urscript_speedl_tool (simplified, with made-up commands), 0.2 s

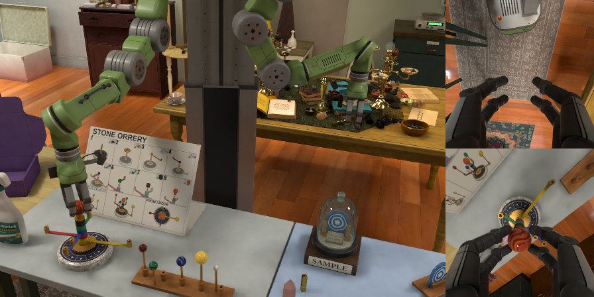R -382 686 987, 0 100 0, 48 0 -88, 28, tips 19 -21 144, 18 23 145, -18 21 145, -18 -22 145. L 466 653 1480, 0 100 0, 26 0 97, 40, tips 18 28 147, 18 -28 147, -18 -28 147, -18 28 146. Base. Camera 847, 0 46 89, 100 0 0

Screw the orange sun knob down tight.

right: speedl(in_tool([0.002, 0.000, 0.002, 0.00, 0.01, -1.96]), a=5)
right: rq_move(197)
right: set_thumb([0.000, 0.000, 0.000])
right: set_index([0.000, 0.000, 0.000])
right: set_middle([0.000, 0.000, 0.000])
right: set_ring([0.000, 0.000, 0.000])
left: speedl(in_tool([0.000, 0.000, 0.000, 0.00, 0.00, 0.00]), a=5)
left: rq_move(174)
left: set_thumb([0.000, 0.000, 0.000])
left: set_index([0.000, 0.000, 0.000])
left: set_middle([0.000, 0.000, 0.000])
left: set_ring([0.000, 0.000, 0.000])
set_base([0.000, 0.000, 0.00])
